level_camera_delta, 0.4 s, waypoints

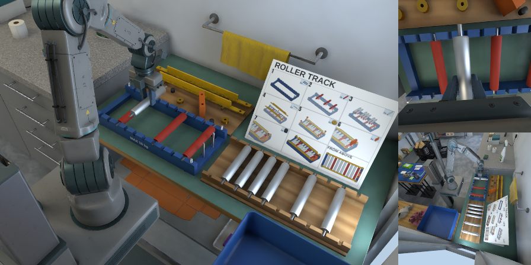R -169 777 951, 1 100 0, 83 -1 -56, 27. Base. Camera 912, 1 70 71, 100 -1 0

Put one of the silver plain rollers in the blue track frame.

R385527578500500501473
